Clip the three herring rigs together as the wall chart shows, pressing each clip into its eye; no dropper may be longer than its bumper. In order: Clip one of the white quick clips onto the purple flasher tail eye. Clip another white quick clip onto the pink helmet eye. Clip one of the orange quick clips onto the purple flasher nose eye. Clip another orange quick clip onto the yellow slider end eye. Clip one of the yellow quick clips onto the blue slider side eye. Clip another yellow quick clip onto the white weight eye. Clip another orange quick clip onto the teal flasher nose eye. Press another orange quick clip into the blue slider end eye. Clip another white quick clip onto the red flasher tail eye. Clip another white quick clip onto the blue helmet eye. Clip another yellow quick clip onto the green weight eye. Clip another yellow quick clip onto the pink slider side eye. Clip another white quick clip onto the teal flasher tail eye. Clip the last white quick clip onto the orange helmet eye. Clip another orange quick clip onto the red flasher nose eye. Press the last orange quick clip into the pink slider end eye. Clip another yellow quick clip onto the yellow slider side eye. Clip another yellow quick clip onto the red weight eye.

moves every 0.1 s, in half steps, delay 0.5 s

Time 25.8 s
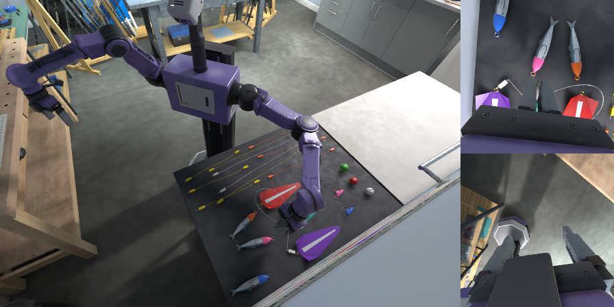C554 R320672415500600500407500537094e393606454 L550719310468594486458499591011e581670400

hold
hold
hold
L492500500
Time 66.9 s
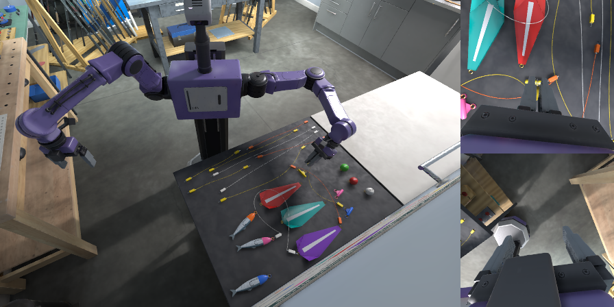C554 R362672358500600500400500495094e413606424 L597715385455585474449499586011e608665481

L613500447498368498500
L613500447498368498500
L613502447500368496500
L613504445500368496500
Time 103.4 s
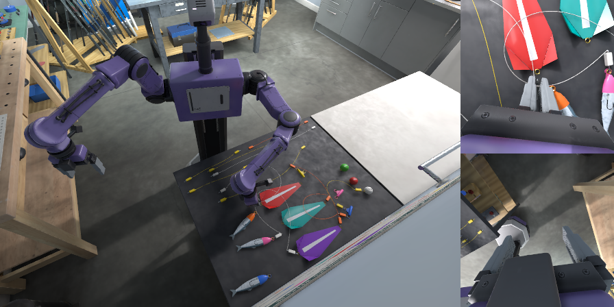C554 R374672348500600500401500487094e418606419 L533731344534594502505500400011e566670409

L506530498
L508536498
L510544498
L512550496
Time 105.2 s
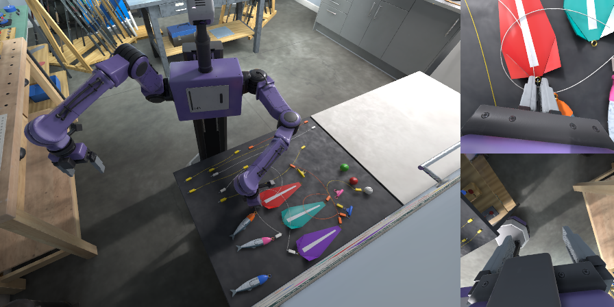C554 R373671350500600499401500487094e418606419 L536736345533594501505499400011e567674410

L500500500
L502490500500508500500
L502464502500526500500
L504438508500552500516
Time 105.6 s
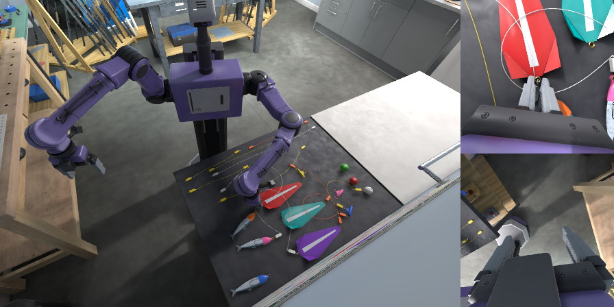C554 R374672348500600500401500487094e418607419 L536735344534594502505500400021e568672410

L506424514500584500500
L511426522500608500500e583466550
L517432532500622500500e592472564
Re500502500 L523440543500628500500
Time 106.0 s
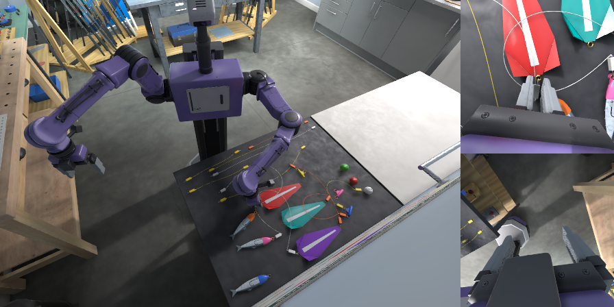C554 R374671348500600500401500487094e418606419 L536734345535594502504500400018e567671410

L527450553500630500500
L528458561500630500500
L532470567500630500500
L534478569500630500500
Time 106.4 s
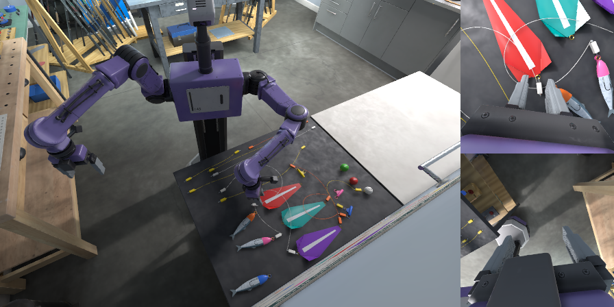C554 R374671349500600500401500487094e418606419 L536724346533594489468500405034e575665414

L534482569500630500500
L534484567500626500500
L530484563500618500500e544512599
L527486555500598502500
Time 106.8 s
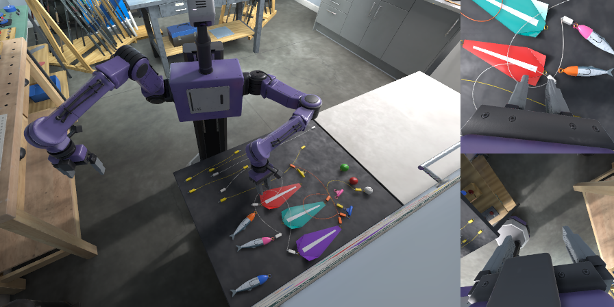C554 R374671348500600500401500487094e418607419 L540715353518594470415500448034e591662428

L521490543502570502500
L515494530502544502500
hold
L504498508
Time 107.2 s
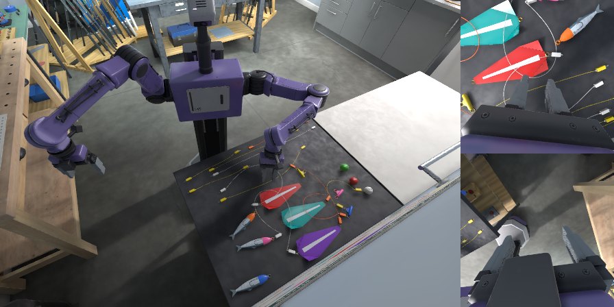C554 R374671349500600500401500487094e418607419 L545712364495594466401500515034e603663446

hold
hold
hold
hold
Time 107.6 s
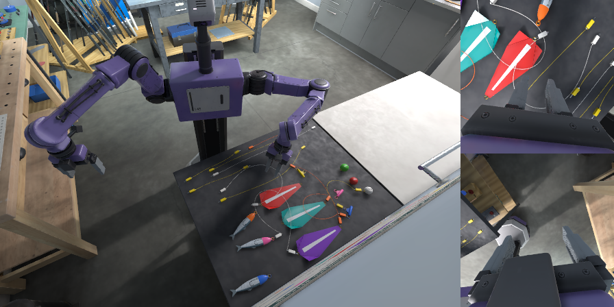C554 R374671349500600500401500487094e418606419 L549710372480594471417500556034e607664457

B500500493
B500500479
R498500502 B500500461
R494502502 L496500498 B500500446
B500500435
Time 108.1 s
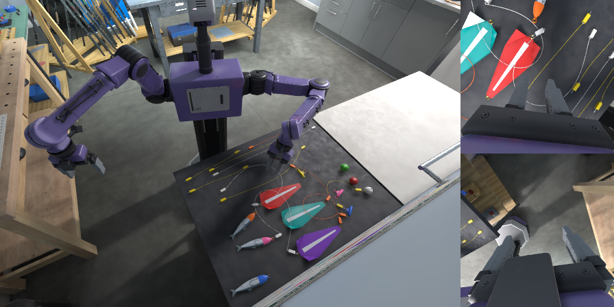C554 R374671349500600500401500487094e418606419 L550710373479594473420499560034e607664458

L496500500 B500500428
R498500502 L498500500 B500500427
B500500429
B500500436
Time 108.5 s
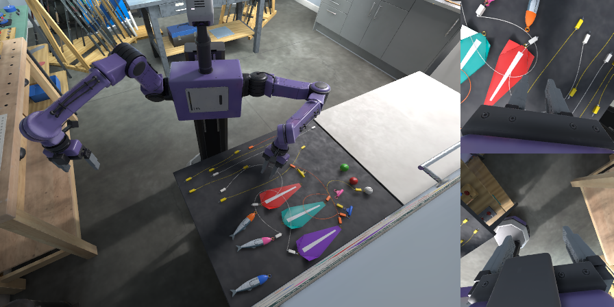C554 R364671356500600500400500494094e415606422 L542710367477594474424499565034e606664451

B500500446
B500500461
R504498498 L504500500 B500500477
hold
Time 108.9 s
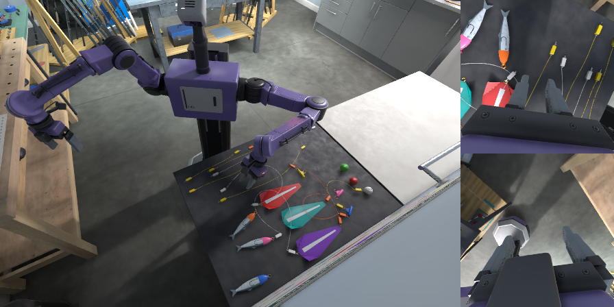C554 R340672381500600500401500514094e403606435 L516710356472594480439499579034e596664425

R506498496 L506500500
hold
R500500498
hold
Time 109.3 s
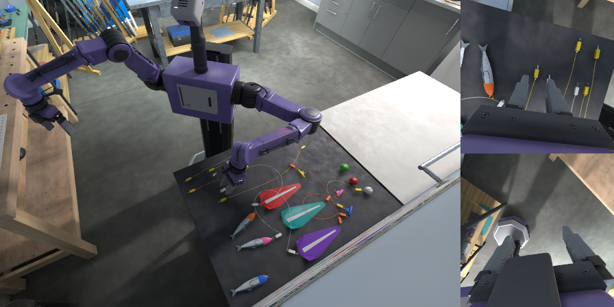C554 R326672402500600500404500528094e396606447 L497710351470594484451500587034e585664406

hold
hold
hold
L504518502
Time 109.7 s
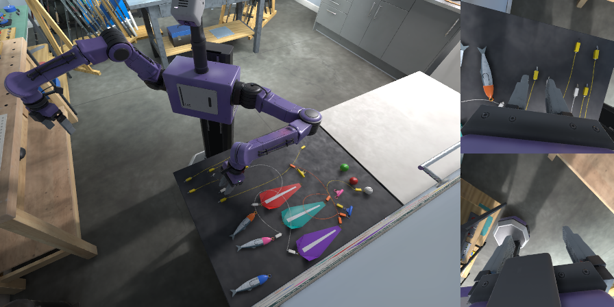C554 R327671402500600500404500529094e396606448 L497710351469594484452499588034e584664405

L508538504
L514570506
L518590506500498498500
L516588506
L510570506
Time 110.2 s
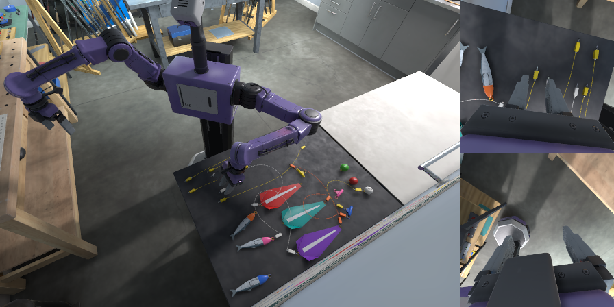C554 R326671402500600500404500529094e396606448 L497710351470594484452499588034e584664405

L504542504
L502520502
hold
hold
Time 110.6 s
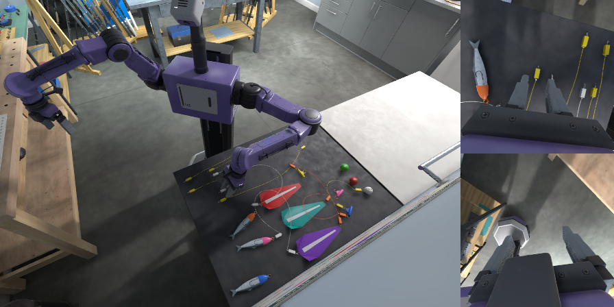C554 R326671402500600500404500529094e396606448 L499720352470594484451500587034e585666406

hold
L484510494500502500489
L466518485
L454530481498504502500
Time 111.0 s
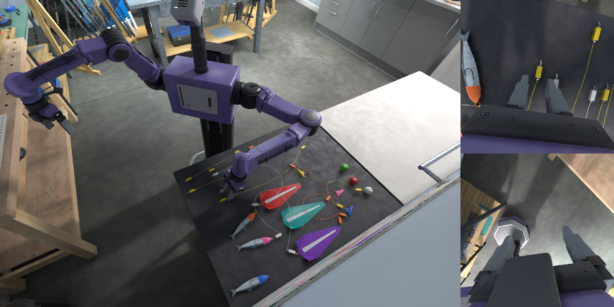C554 R326671402500600500404500529094e396606448 L499727352470594484451500587034e586668407

L453534479
L464534485
L480530491
L492520496500500500500
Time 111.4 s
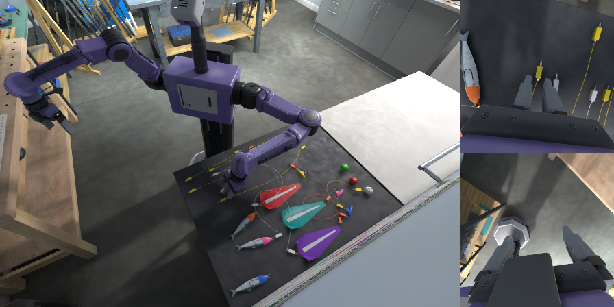C554 R326671402500600500404500529094e396606448 L499728352470594484451500587023e586668407

hold
hold
hold
L500500502500500500477
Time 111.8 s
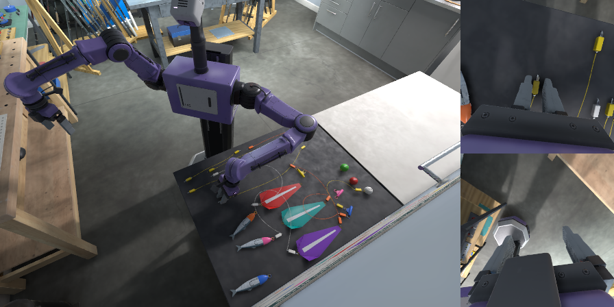C554 R326672402500600500404500529094e396606448 L492733349470594484453500588023e581669401

hold
hold
L500500500
hold
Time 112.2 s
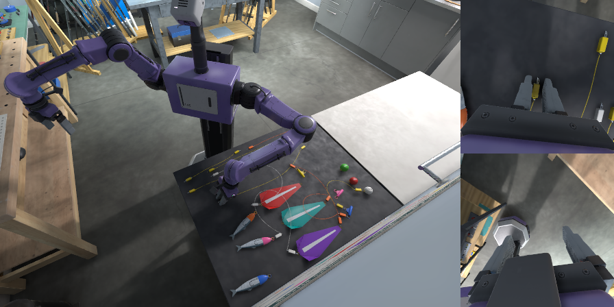C554 R326671402500600500404500529094e396606448 L491735349470594484452500588023e579670400

L492500496
L484498494
L478498491
L476498489
L478500491
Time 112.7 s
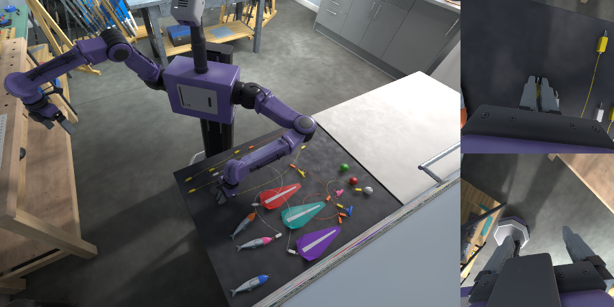C554 R326671402500600500404500529094e396606448 L491735349470594484452500588011e580670400

L484500494
hold
hold
hold
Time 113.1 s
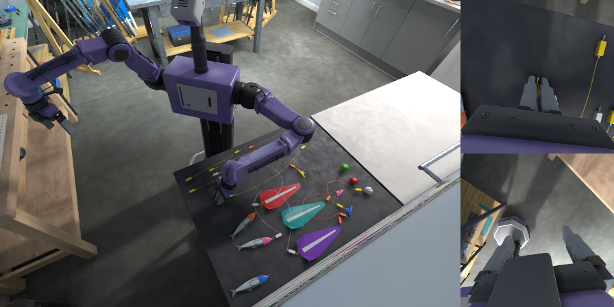C554 R326671402500600500404500529094e396606448 L489735348470594484452500588011e578670398

hold
hold
L500500500500500500512
hold
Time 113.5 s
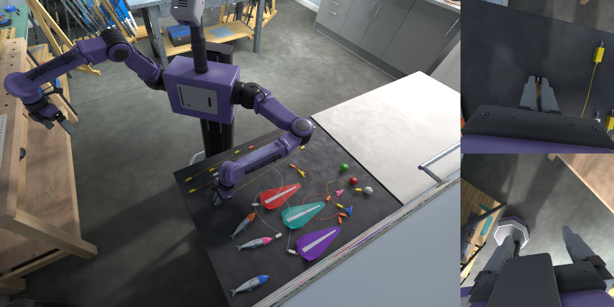C554 R326671402500600500404500529094e396606448 L487735347470594484453500588011e576670396

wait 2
L500484502498500502500
L502454502498498504500
L512424516494496510511
L525406537492492516500
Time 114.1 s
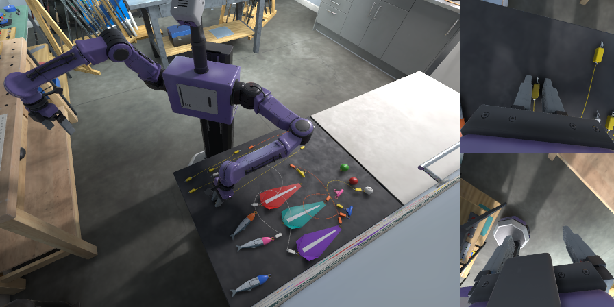C554 R326671402500600500404500529094e396606448 L487735347470594484453500588023e576670396

L544418563487490522500
L560446586485488526500
L566484596485488526500
L560518590485488524500
L544538569488492520500
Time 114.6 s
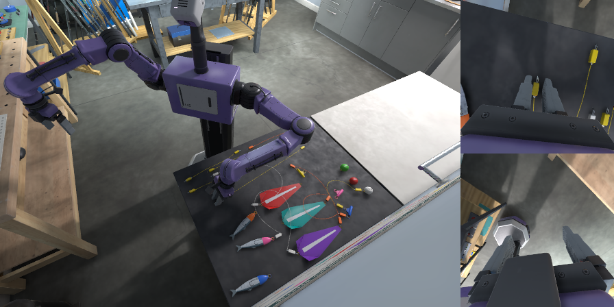C554 R326672402500600500404500529094e396606448 L487730347468593482452500588033e577668398

L525544545492494514500
L511534522
L504522510
L502510504500500502500
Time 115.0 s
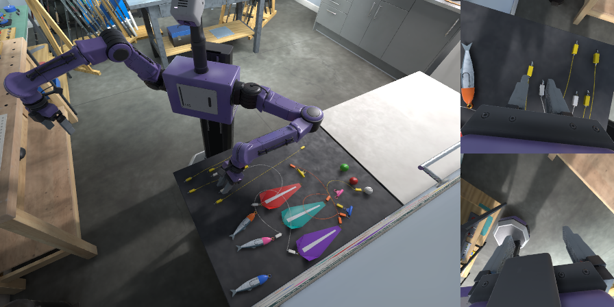C554 R326671402500600500404500529094e396607448 L495720358458587473447501585034e591667414

hold
hold
L500500500
hold
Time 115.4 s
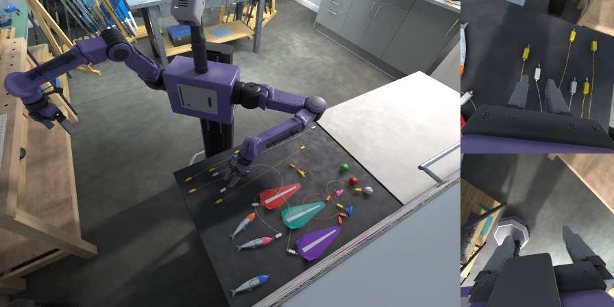C554 R326671402500600500404500529094e396606448 L500725367452581466443501582034e597668429

hold
L480508486500500500489
L461516471500498500500
L445526461
